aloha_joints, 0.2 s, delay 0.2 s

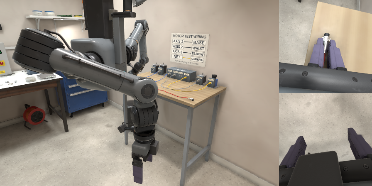R joints -39 117 24 116 -64 11 133, 402 -418 40, 0 0 -100, 0 -100 0, 94. L joints 4 127 -92 125 -44 -17 70, -149 640 19, -64 30 -71, 42 91 0, 14. Torso joints 386. Base. Camera 560 -856 497, -34 87 -36, 93 37 0
[0.065, 2.213, -1.608, 2.179, -0.761, -0.293, 1.214, 0.14, -0.685, 2.051, 0.416, 2.018, -1.122, 0.193, 2.320, 1.00, 0.386, 0.000, 0.000, 0.000]

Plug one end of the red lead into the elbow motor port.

[0.062, 2.338, -1.669, 2.240, -0.594, -0.421, 0.932, 0.00, -0.684, 2.050, 0.416, 2.019, -1.122, 0.193, 2.320, 1.00, 0.386, 0.000, 0.000, 0.000]
